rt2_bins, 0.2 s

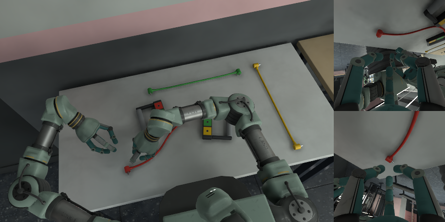R 377 206 99, -9 50 -86, -97 -25 -4, 24, tips 0 -20 147, 17 10 146, -17 10 147. L 418 291 147, -44 -54 -72, 85 -51 -14, 34, tips 0 25 146, 22 -12 146, -22 -12 146. Base. Camera 1 100 1044, 50 -4 -86, -20 -98 -7

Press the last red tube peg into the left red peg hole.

0 128 130 124 127 102 174 210 128 128 128 128 128 128 128 128 128 131 131 131 129 128 130 194 128 128 128 128 128 128 128 128 128 128 128 128
